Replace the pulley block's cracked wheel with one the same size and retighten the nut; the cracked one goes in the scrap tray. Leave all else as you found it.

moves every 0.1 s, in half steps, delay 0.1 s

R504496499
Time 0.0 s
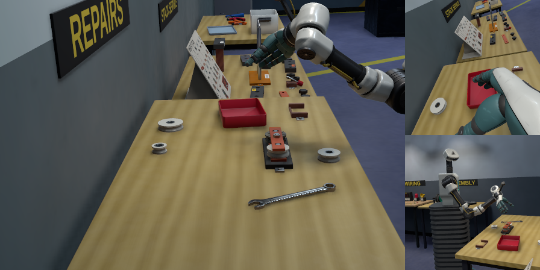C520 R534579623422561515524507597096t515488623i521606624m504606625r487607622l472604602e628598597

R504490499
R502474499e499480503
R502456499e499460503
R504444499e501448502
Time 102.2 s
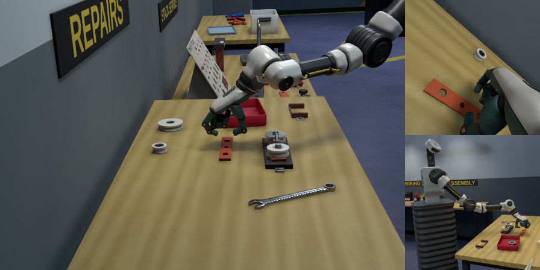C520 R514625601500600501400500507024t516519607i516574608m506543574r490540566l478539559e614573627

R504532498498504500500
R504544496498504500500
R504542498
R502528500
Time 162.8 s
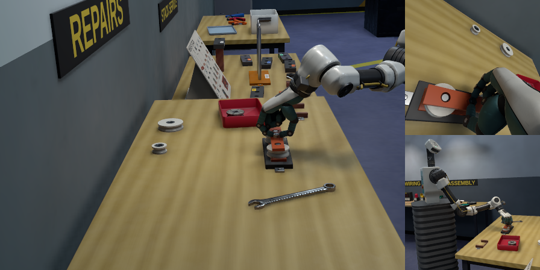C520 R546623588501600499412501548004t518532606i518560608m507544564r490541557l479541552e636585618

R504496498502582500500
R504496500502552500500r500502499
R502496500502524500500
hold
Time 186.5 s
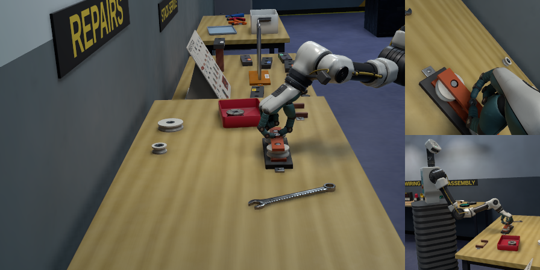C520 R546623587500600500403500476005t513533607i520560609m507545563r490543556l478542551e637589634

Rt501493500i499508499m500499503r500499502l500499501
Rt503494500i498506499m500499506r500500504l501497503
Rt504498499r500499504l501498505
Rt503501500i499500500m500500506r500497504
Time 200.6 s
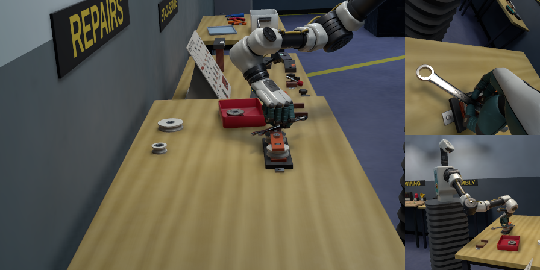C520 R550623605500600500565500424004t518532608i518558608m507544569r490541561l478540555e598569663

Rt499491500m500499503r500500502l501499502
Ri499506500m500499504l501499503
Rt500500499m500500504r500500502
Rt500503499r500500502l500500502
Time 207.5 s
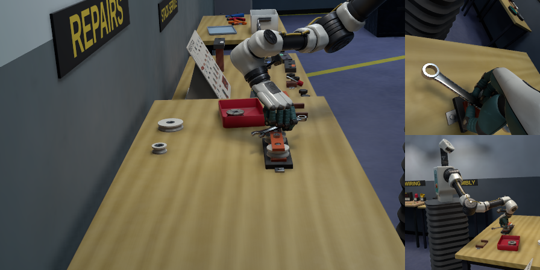C520 R550625606499600500566501425007t518531607i518562608m506544574r490540566l479539560e598569664

Rt500498500i501495500
Rt500500499i500498499
Rt500505497i501495496m500500498r500501498l500500498
Rt501510495i502492494m500500497r500500497
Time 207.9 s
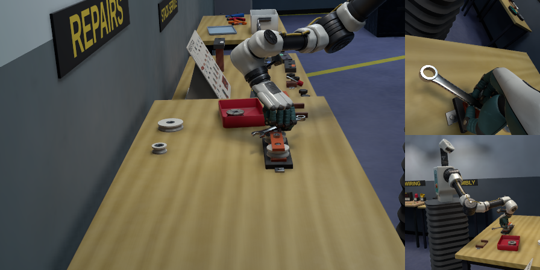C520 R550625606499600500566501425006t517530606i518559608m506544574r490540566l479539560e598569664

Rt501507497i501494496m500500497l501500497
Rt501503498i501496498m500500497r500500497
R500494498t500503499i500495499m500500497r500500497l501501497
R498492498t500504499m500500497
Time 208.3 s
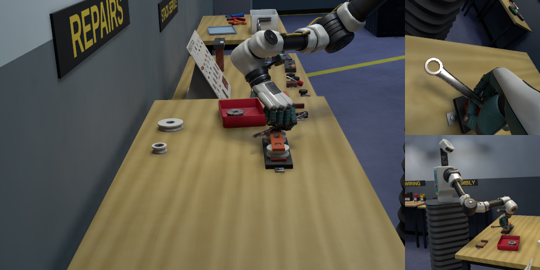C520 R551625606499600500567501425000t519535604i519557606m507544570r490540562l479539557e599569664

R498490498t500505499i501494498m500500497r500500497l500500498
R498486498t500506498i502493496m500500497l500500498
R498484498t500506497i502492495m500500497r500501497l500500498
R498486496m500500497l500501498
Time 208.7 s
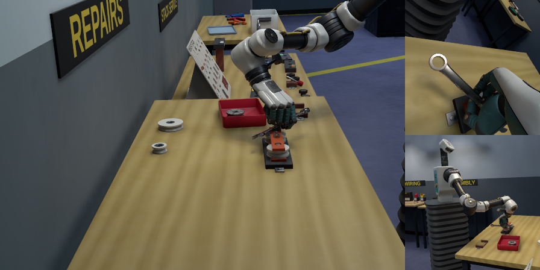C520 R551623606499600500566501425000t519539604i520552605m507544566r490540559l479540553e598568665

Rt500505498i501494498m500500497l500501498
R502496498t500502501i500498501m500501498r499501498
Rt499501503i499500503m500499510r500499508l500498507
Rt499502502
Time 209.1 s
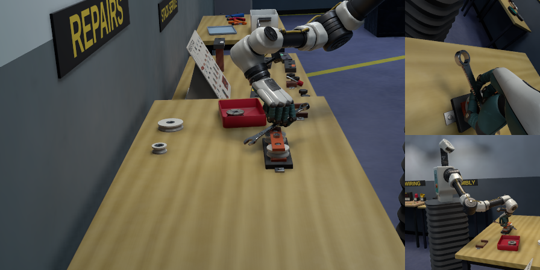C520 R550623606499600500566501425000t519539605i521551606m507544563r490541557l478541552e598568665

Rt499503501i499500501r500499508
Rt500501499i500498499
Rt500500499i500500499
Rt500494500i499507500
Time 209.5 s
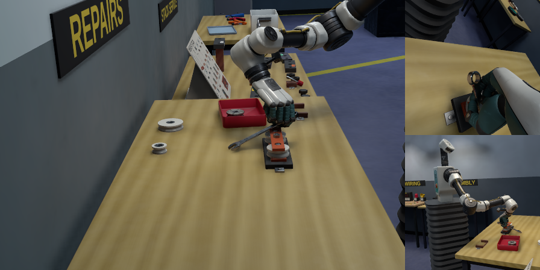C520 R550623606499600500566501425000t518540607i519552608m507543574r490540566l478539559e598568665

Rt500488500i498514500
Rt500487500i498516500
Rt499490501
Rt499495500
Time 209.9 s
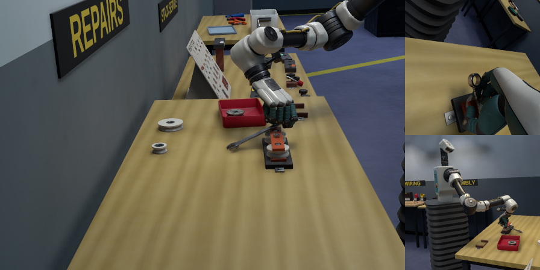C520 R550623606499600500566501425011t518528606i518566608m507543574r490540566l478539559e598568665

hold
hold
hold
hold
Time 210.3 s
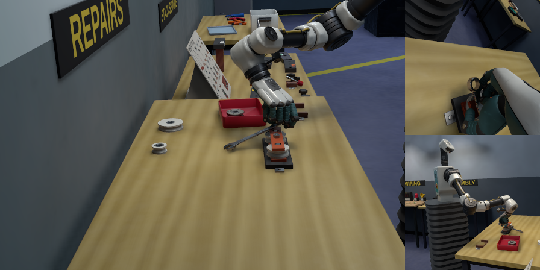C520 R550623606499600500566501425016t517525606i517569608m507543574r490540566l478539559e598568665

hold
hold
hold
hold
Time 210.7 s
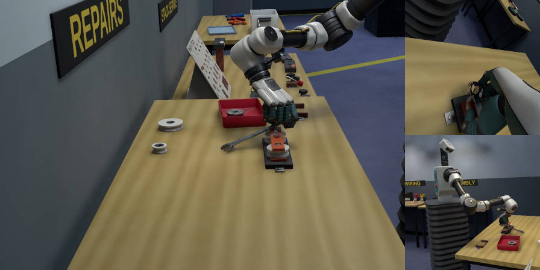C520 R550623606499600500566501425016t517525606i517569608m507543574r490540566l478539559e598568665

hold
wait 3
R497496494500510498500
R491494489503520494500
R483492488505526492500
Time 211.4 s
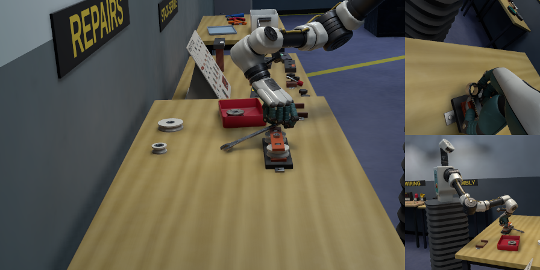C520 R550623606500600500565500424016t517525606i517569608m507543574r490540566l478539559e598568665

R477490492507528491500
R472492495507530489500
R470492495507530487500
R468498495507528485500
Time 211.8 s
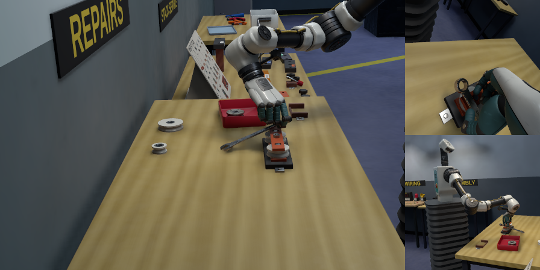C520 R546621604507600504549500413016t517525606i517569608m507543574r490540566l478539559e596568662

R465504493507526485500
R465508493505526484500
R465510493506526482500
R466510495506524482500
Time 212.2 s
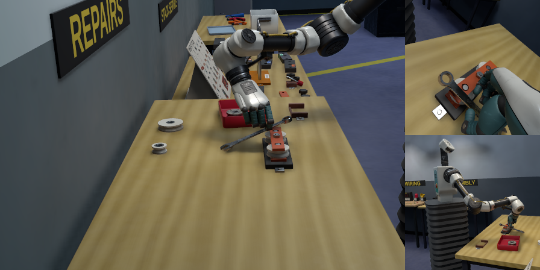C520 R539623603520598506530499405016t517525606i517569608m507543574r490540566l478539559e592569653

R470508493505520486500
R482502494503512492500
R496498498
hold
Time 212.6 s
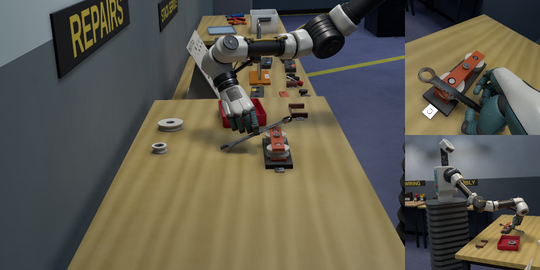C520 R533625602531595505517500401016t517525606i517569608m507543574r490540566l478539559e587568643

hold
hold
hold
hold
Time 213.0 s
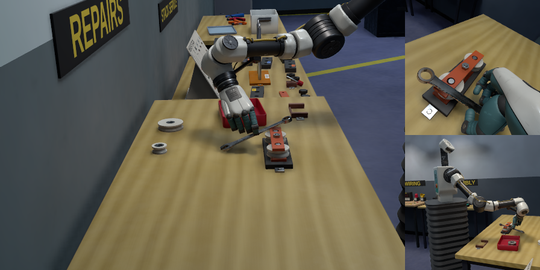C520 R533625602531595505517500401016t517525606i517569608m507543574r490540566l478539559e587569643

R504496500
hold
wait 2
R506504501t500502500i500498500
R508510501500498500500t501505498i501495498m500500498r500501498l501501499
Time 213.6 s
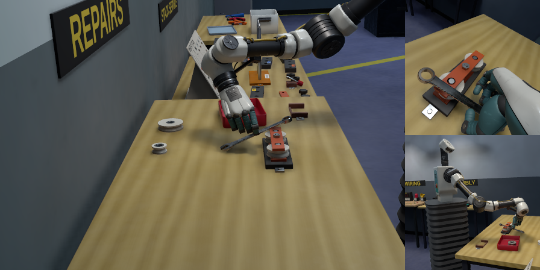C520 R533625602531595505517500401016t517525606i517569608m507543574r490540566l478539559e587569644

R508514501t500502499i500498499m500501500r500501500l501500500
R506510499t501506498i501495498m500500498r500501498l500501498
R506506499t500499501i499501501m500500501r500500501l500500501
hold
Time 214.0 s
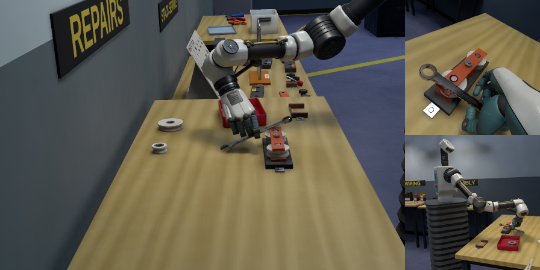C520 R534628603531595505517500402011t517529605i518566606m507544573r490541565l479539559e588569643

hold
hold
Rt500504500i500496500
R502494500502498502500
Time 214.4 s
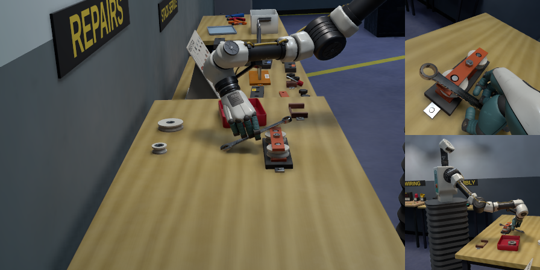C520 R534628603531595505518500402012t517528606i517566607m507543574r490541566l479539560e588570643

Ri500495500
Rt500503500i500495500
Ri500495500
Rt500498500i500499500
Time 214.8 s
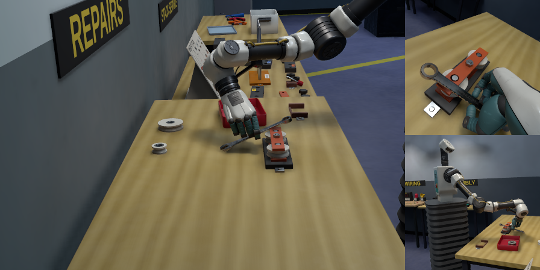C520 R534628603530595506518501402005t517532606i518561608m507543574r490541566l479539560e588570643

Rt501501498i501497498r500500499l500500499
Rt501506497i501494496m500500497r500500497l500500497
Rt502510496i502491495l501500497
Rm500500497r500500497
Rt501510496i502490496m500500497r500500497l501501498
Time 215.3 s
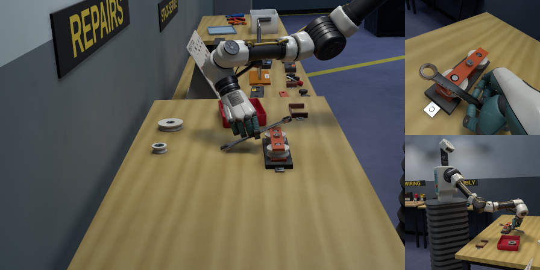C520 R534628603530595506518501402004t518533605i518559607m507543572r490541563l479539557e588570643

Rm500500497l501500498
Rm500500497r500500497l500500498
Rm500500497r500500497l500500498
hold
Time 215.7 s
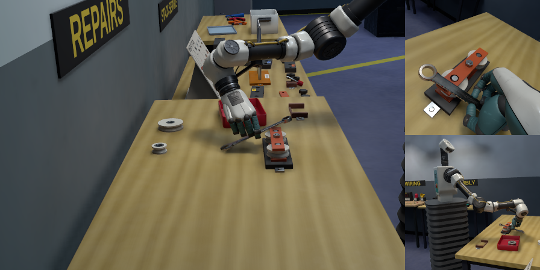C520 R534628603530595506518501402003t518533606i519559607m507543568r490540561l479539555e588570643

Rm500500497r500501497l500501498
R502498498
R502494498t500505498i500494498m500501498l500501499
R502490498t500502499i500497499m500501500r499501501l500501500
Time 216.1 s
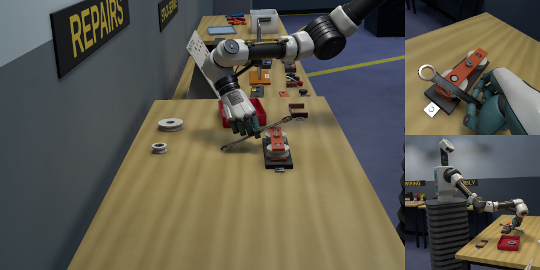C520 R534627603530595506518501402002t518534606i519558607m507543565r490541557l479540552e588569643

R500486500500500502500m500500502r499500502l500500502
R500482500497500508500m500500504r500500503
R504476500497500514500r500500503l501499502
R506470501496498520500r500500502l501499502
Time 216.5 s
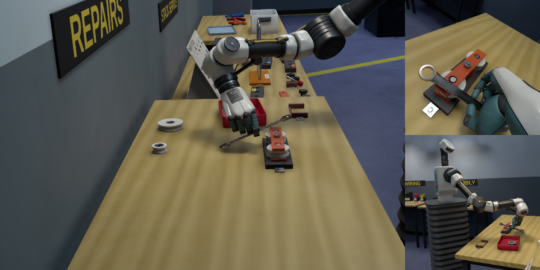C520 R533626602528596506518500402003t518533607i518558608m507544566r490541559l478541554e588569645

R506466501496496524500m500500501
R506464501494496528500
R510466501494496526500
R516468503494490524500
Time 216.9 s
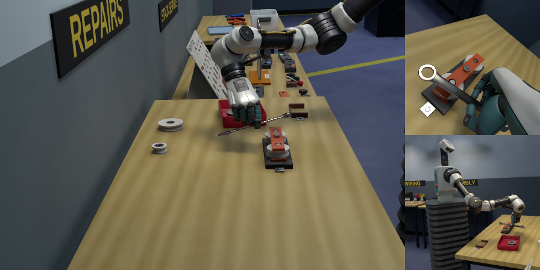C520 R533620602512599503520501402003t518533607i519558608m507544568r490541561l479540555e592568656

R528476505494484518500
R540486506497476508500
R547496508500474502500
R549498510500472500500
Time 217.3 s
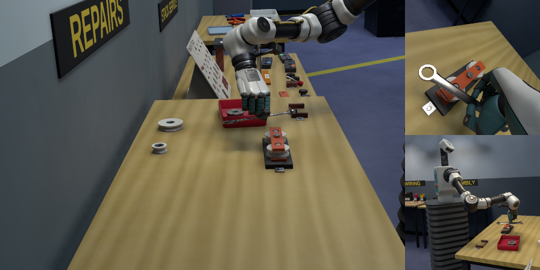C520 R538616603499600500531500405003t518533607i519558608m507544568r490541561l479540555e595562668

R547498510500472498500
R547496510500470498500
R549496510500470498500
R549496510500472500500
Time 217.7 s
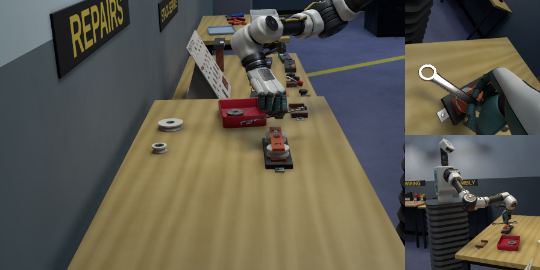C520 R547616606500600500549500413003t518533607i519558608m507544568r490541561l479540555e596560672

R549498510500472500500
R549498508500472500500
R545498508500472500500
R541500508500476500500
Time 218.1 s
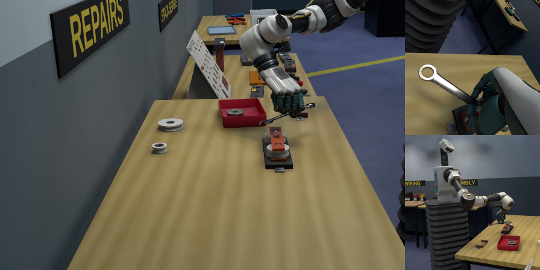C520 R557616608499600500566500425003t518533607i519558608m507544568r490541561l479540555e597556676

R532508507498482502500
R516518503496490504500
R504520500
R500512498
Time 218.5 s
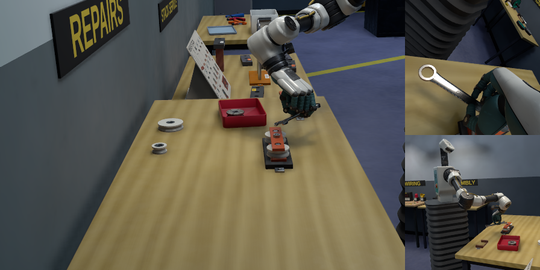C520 R563618610498600498575500434003t518533607i519558608m507544568r490541561l479540555e599556679

hold
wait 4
R500496498
hold
hold
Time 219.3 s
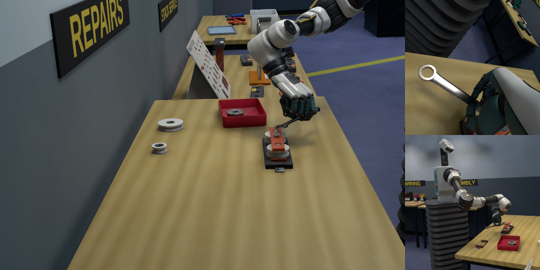C520 R563620610498600498575500434003t518533607i519558608m507544568r490541561l479540555e600558678

hold
R491492493500502500500
R479486490
R469486487502506500500
R465492487502510498500
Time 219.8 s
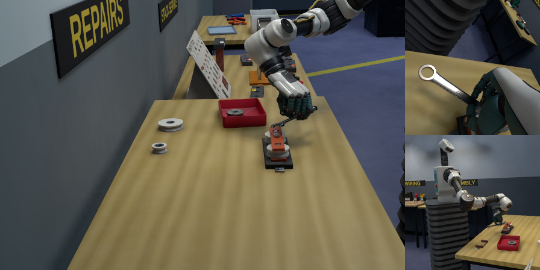C520 R560618608498600498575500433003t518533607i519558608m507544568r490541561l479540555e599559676

R463496487502512498500
R465498487502512498500
R469506487502512498500
R477512490502510498500
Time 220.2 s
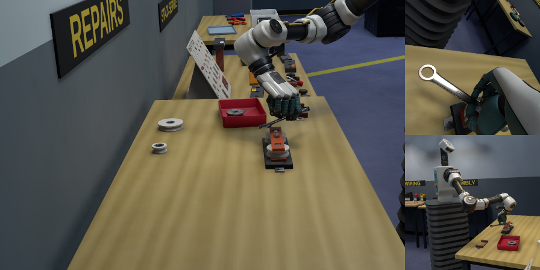C520 R553618606499600499569500427003t518533607i519558608m507544568r490541561l479540555e597564669

R486520495
R496522498
R502514498
hold
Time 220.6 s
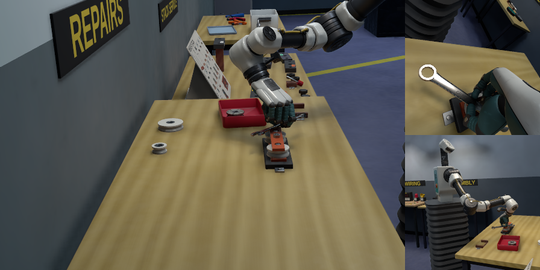C520 R550623605500600500566500425003t518533607i519558608m507544568r490541561l479540555e597568664

hold
R502498500i500498499m500500501
Rt500501500i500499500m500500501
Rt500499500i500501500m500500499
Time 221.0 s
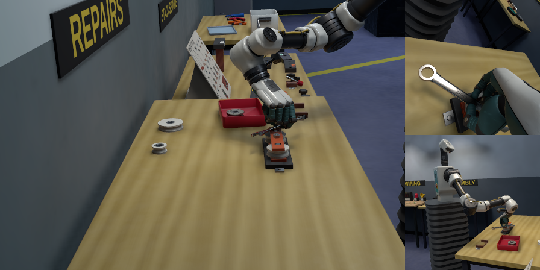C520 R550623605500600500566500425003t518533606i518559608m507544569r490541561l479540555e598569663

Rt500496500i500503500m500500499
Rt500494500i500505499
Rt500491500i499509500m500500503r500500502l500500502
Rt500496500i499506500m500500505
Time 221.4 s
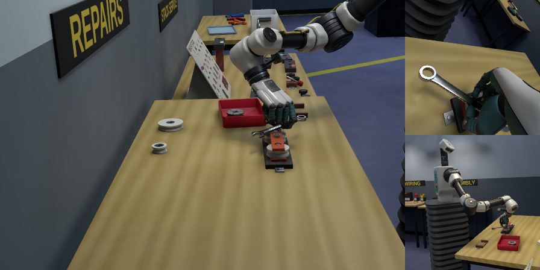C520 R550623605500600500566500425009t518529606i518562607m507544568r490541561l479540556e598569663

Rr500500502l500499502
Rm499500503r500500502l500500502
Rr500500502
Rm500500501l500500502
Rm500500501r500499501
Rr500499501
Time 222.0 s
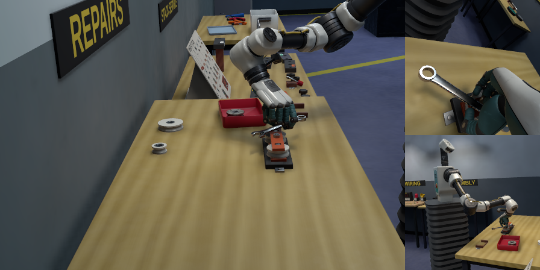C520 R550623605500600500566500425015t518526606i517567608m506544574r490541565l478539559e598569663

R502502500
R504506502
hold
R502500500
hold
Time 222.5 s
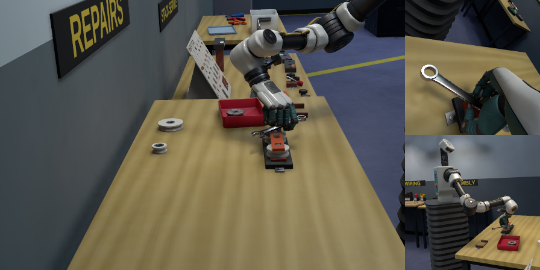C520 R550625606500600500566500425015t518526606i517567608m506544574r490540566l478539560e598569664

hold
Rt500505500i501495500
R502496500
R504496500
Rt500502500i500495500
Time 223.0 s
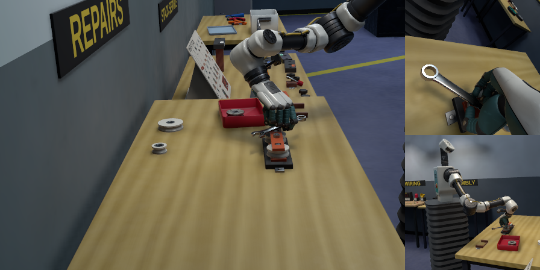C520 R550624606500600500566500425009t518530607i518563608m506544574r490540566l478539560e598569664

Rt500502500i500495500
Ri500495500
Rt500499500i500499500
Rt500503498i501496498m500500499r500500499l501500499
Rt501507496i502493496m500500497r500500497l501500497
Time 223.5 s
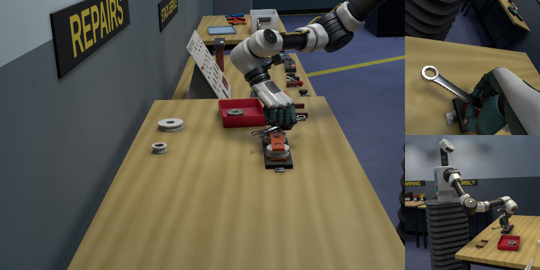C520 R551624606500600500566500425006t518531607i518560608m506544574r490540566l478539560e598569664

Rt501511495i502490494
Rt501509496m500500497r500500497
Rt501510496i502489495m500500497r500500497l501501497
Ri502489495m500500497
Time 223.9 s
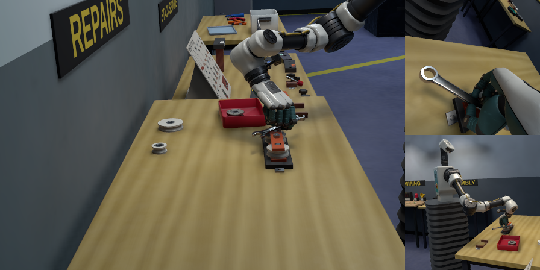C520 R551625606500600500566500425003t518533606i519559607m506544571r490540563l479539557e598569664

Rm500500497r500500497
Rm500500497r500501497l500500498
hold
Rm500500497r500501498l500500498
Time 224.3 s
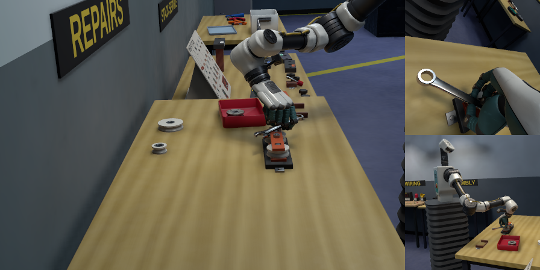C520 R551624606500600500566500425003t518533606i520558608m506544567r490540559l479540554e598569664

hold
Rm500500497r499501498l500501498
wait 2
R502496498m500501499r500502499l500501499
R502494498
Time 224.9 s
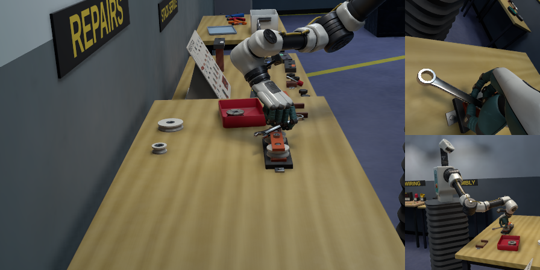C520 R551624606500600500566500425003t518533606i520559608m506544563r490542556l478541551e598569664

R502492498
R502490498
R502488498
R500484500
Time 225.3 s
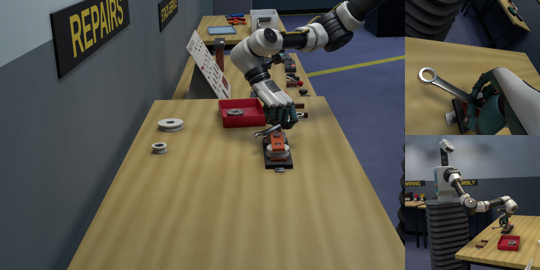C520 R551624606500600500566500425003t518533606i520559608m506545562r490543556l478542551e598568664

R502470500
R506458501
R534462507
R561476516500496500500
